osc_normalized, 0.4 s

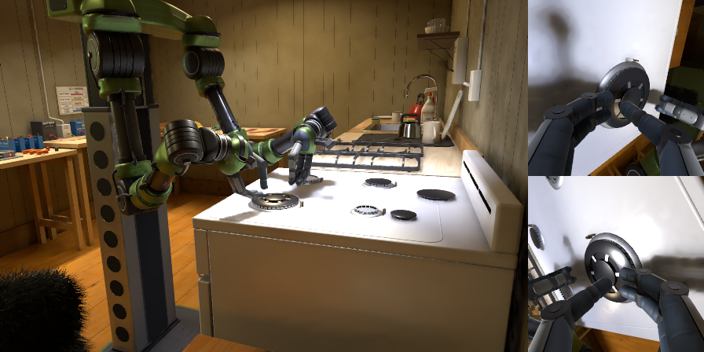R 490 -228 970, 29 54 -79, -39 -68 -62, 8, tips 0 -13 145, 12 12 146, -12 12 146. L 537 -100 970, -8 -61 -79, -10 -78 61, 8, tips 0 13 145, 12 -12 146, -12 -13 147. Base. Camera 849 -1049 1205, -38 90 -22, 92 38 -3

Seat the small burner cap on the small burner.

[0.536, 0.039, 0.034, 0.004, -0.008, 0.033, 0.87, 0.000, 0.000, 0.000, 0.000, 0.000, 0.000, 0.000, 0.000, 0.000, 0.520, -0.040, 0.038, -0.007, 0.007, 0.318, 0.87, 0.000, 0.000, 0.000, 0.000, 0.000, 0.000, 0.000, 0.000, 0.000, 0.000, 0.000, 0.000]
